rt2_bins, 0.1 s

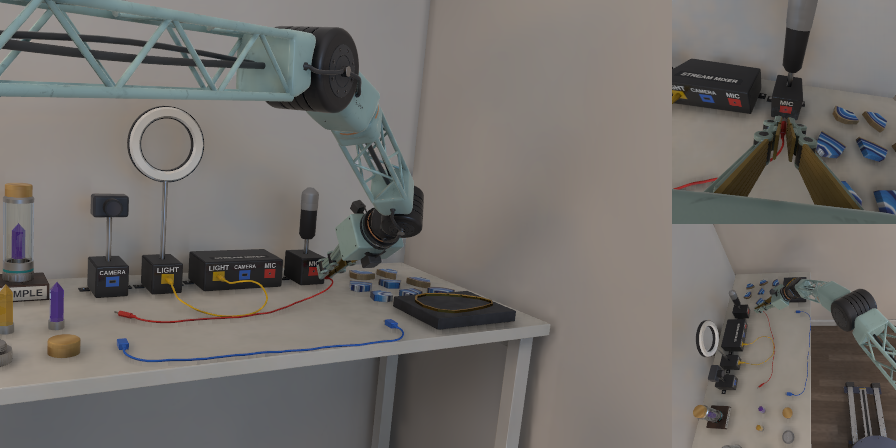R 926 827 59, -1 82 -57, 100 1 0, 10. Base. Camera 122 -573 447, 50 85 -17, 87 -49 8

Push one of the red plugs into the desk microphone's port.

0 128 129 128 128 128 128 254 128 128 128
